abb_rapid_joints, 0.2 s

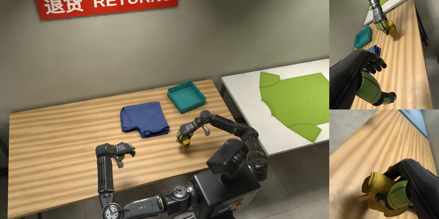R joints 63 32 -61 97 85 -70 -27, 468 -30 128, 1 4 -100, 13 99 4, 21, tips 15 29 125, 21 65 125, 4 65 125, -13 60 122, -27 61 109. L joints 70 87 -54 100 126 -82 -54, 385 374 262, 3 -8 -100, -34 93 -9, 59, tips 15 -10 125, 21 -84 125, 4 -84 125, -13 -85 121, -28 -87 110. Torso joints 408. Base. Camera -410 591 1673, 57 -30 -77, -38 -92 8
T_ROB_R: MoveAbsJ [62.9,31.7,-60.9,96.9,85.5,-70.0,-27.2], vmax, fine, tool0;
T_ROB_R: g_MoveTo 21.1;
T_ROB_R: Set_thumb [15.4,29.0,124.5];
T_ROB_R: Set_index [21.2,64.9,125.3];
T_ROB_R: Set_middle [4.2,65.3,125.1];
T_ROB_R: Set_ring [-12.5,59.7,121.8];
T_ROB_R: Set_little [-27.4,61.1,109.2];
T_ROB_L: MoveAbsJ [70.4,86.7,-53.9,99.8,126.0,-81.8,-54.2], vmax, fine, tool0;
T_ROB_L: g_MoveTo 59.4;
T_ROB_L: Set_thumb [14.8,-9.7,124.7];
T_ROB_L: Set_index [21.3,-84.0,125.5];
T_ROB_L: Set_middle [4.0,-84.2,125.4];
T_ROB_L: Set_ring [-12.7,-84.9,121.4];
T_ROB_L: Set_little [-27.7,-86.7,109.7];
Set_torso [407.8];
Set_base [0.0,0.0,0.0];

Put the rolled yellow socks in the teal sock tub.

T_ROB_R: MoveAbsJ [63.9,31.8,-60.5,96.9,85.6,-70.7,-25.9], vmax, fine, tool0;
T_ROB_R: g_MoveTo 18.0;
T_ROB_R: Set_thumb [15.4,30.9,124.4];
T_ROB_R: Set_index [21.1,63.5,124.8];
T_ROB_R: Set_middle [4.2,64.8,124.7];
T_ROB_R: Set_ring [-12.5,59.9,121.4];
T_ROB_R: Set_little [-27.0,61.5,109.2];
T_ROB_L: g_MoveTo 59.5;
T_ROB_L: Set_thumb [14.6,-9.5,124.6];
T_ROB_L: Set_index [21.2,-83.4,125.5];
T_ROB_L: Set_middle [4.1,-83.7,125.5];
T_ROB_L: Set_ring [-12.6,-85.1,121.4];
T_ROB_L: Set_little [-27.7,-86.2,109.7];
